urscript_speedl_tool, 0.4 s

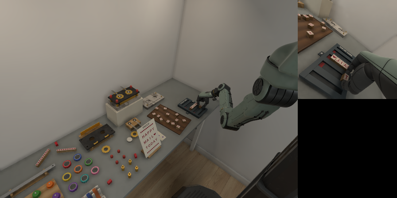R 508 888 1078, 1 100 0, -71 0 70, 10, tips 20 36 148, 21 76 150, 8 54 76, -13 52 68. Base. Camera 931, 3 62 79, 100 -5 0

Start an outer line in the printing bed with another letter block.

speedl(in_tool([0.000, 0.000, 0.000, 0.00, 0.00, 0.00]), a=5)
rq_move(227)
set_thumb([0.000, -0.007, 0.001])
set_index([0.000, 0.006, 0.001])
set_middle([0.000, 0.000, 0.000])
set_ring([0.000, 0.000, 0.000])
set_base([0.000, 0.000, 0.000])
